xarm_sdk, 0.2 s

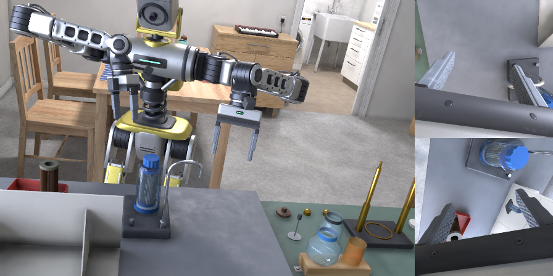R 338 -2 299, 24 22 -95, 60 73 32, 90. L 500 341 319, 34 -1 -94, 0 -100 1, 83. Base. Camera 1534 371 796, -91 -9 -40, -16 98 14
right.set_servo_cartesian([337.6, -1.7, 298.7, 161.2, 2.4, 139.7])
right.set_gripper_position(698)
left.set_servo_cartesian([500.2, 341.3, 318.6, 179.4, -19.7, 0.3])
left.set_gripper_position(643)
base.move(0.0, 0.0, 0.0)

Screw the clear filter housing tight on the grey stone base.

finish()
